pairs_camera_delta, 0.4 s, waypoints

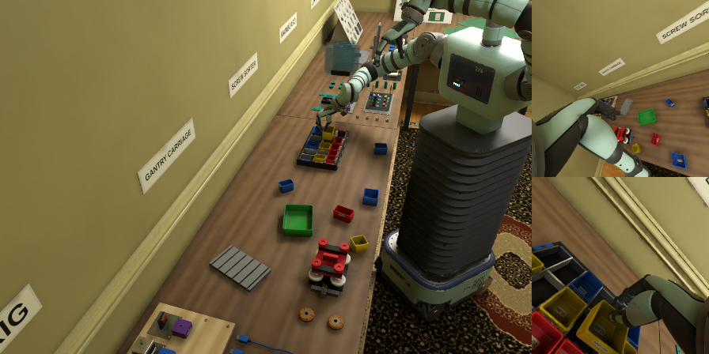R 249 -207 1779, 4 81 59, -93 -18 32, 0, tips 12 34 105, 19 44 106, 5 46 105. L 376 -359 1255, 5 81 59, 89 -30 33, 81, tips 13 10 103, 18 -89 104, 3 -90 105. Base. Camera 985, -4 -80 -59

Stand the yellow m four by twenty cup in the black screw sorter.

R: position x=-1 y=+5 z=+4 rotation rx=-1.5 ry=+1.6 rz=+1.2 thumb thumb_x=+2 thumb_y=+11 thumb_z=-4 index index_x=-1 index_y=-6 index_z=-2 middle middle_x=+0 middle_y=-5 middle_z=-2 | L: position x=+0 y=+0 z=+0 | base forward=+0 left=+0 turn_left=+0.0
